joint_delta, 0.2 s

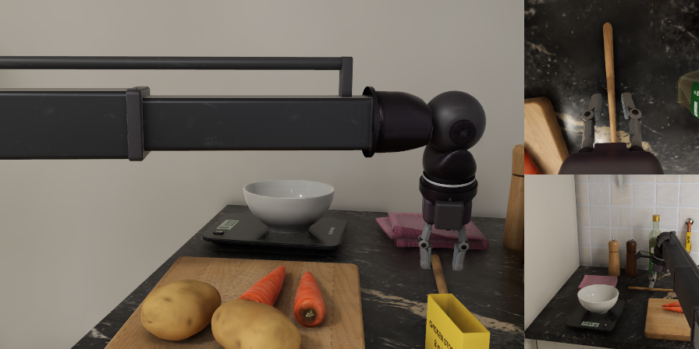R joints 31 241 241 15 -86 -77, 911 -462 34, 19 18 -96, 71 -71 1, 28. Torso joints 628. Camera 273 -984 297, 55 82 -18, 83 -56 0

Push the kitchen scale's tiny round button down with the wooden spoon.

T495
